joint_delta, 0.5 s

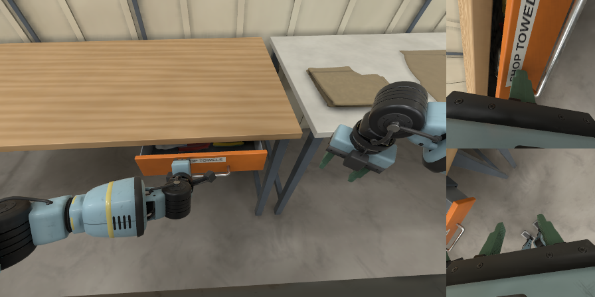R joints 92 63 -71 120 -105 91 89, 448 -302 901, 10 -1 -99, -56 -83 -5, 60. L joints 79 26 -94 96 -6 -71 6, 581 99 758, 85 1 -53, -53 0 -85, 0. Torso joints 421. Base. Head -3 50. Camera 183 -4 1324, 64 -3 -77, -5 -100 0

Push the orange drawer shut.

L500475507422447544519501 B500500500
